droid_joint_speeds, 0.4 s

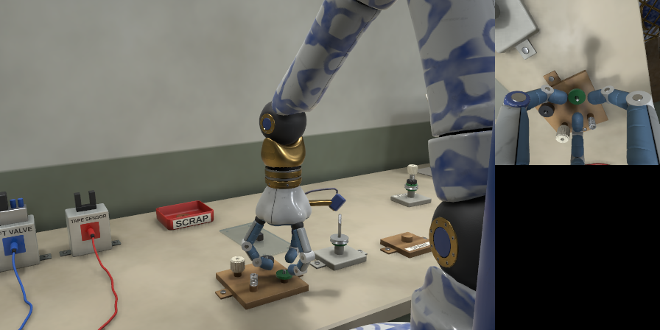R joints 19 16 26 129 -11 37 -109, 402 26 37, 0 0 -100, -56 83 0, 34, tips 0 -25 132, 21 12 132, -22 13 133. Torso joints 499. Base. Camera -187 387 379, 87 -44 -23, -45 -89 -3

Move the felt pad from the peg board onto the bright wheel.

[-0.02, 0.04, -0.02, 0.01, -0.03, -0.05, 0.03, 0.76, 0.000, 0.000, 0.000, 0.000, 0.000, 0.000, 0.000, 0.000, 0.000, 0.000, 0.000, 0.000, 0.000]
